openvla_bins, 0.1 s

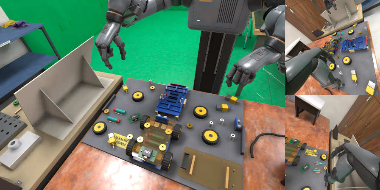R -106 -131 607, 17 73 66, -71 55 -43, 36, tips 17 8 124, 26 78 125, 6 44 75, -13 40 67. L 351 -45 567, 11 72 69, 95 -27 13, 37, tips 17 -8 124, 26 -78 125, 6 -44 75, -13 -40 67. Camera 595, -12 -71 -69

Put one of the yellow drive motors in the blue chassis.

125 149 128 127 144 139 70 128 129 128 128 123 127 128 128 128 128 128 127 126 132 135 133 155 155 70 128 127 128 128 133 127 128 128 128 128 128 128
